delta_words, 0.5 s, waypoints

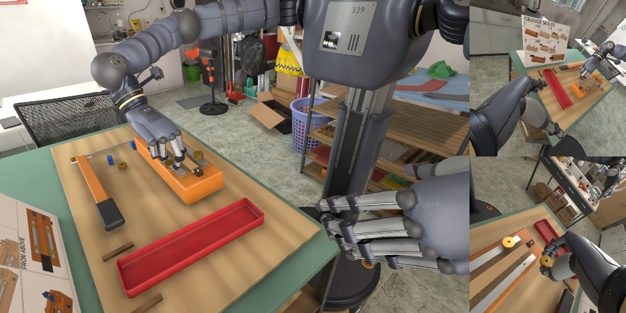R -159 318 483, 0 100 1, 85 1 -53, 19, tips 14 30 125, 24 63 125, 6 64 125, -10 43 56, -22 42 51. L 147 185 214, -19 57 80, 92 -18 34, 96, tips 15 12 123, 21 -106 124, 4 -106 125, -13 -107 122, -28 -104 102. Base. Camera 441, -2 54 84, 100 3 0

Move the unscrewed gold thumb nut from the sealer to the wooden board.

R down 1 near 41 cw 46 close 15t501514496i500494498m500494498r500500500l500500500 L right 0 B500500500
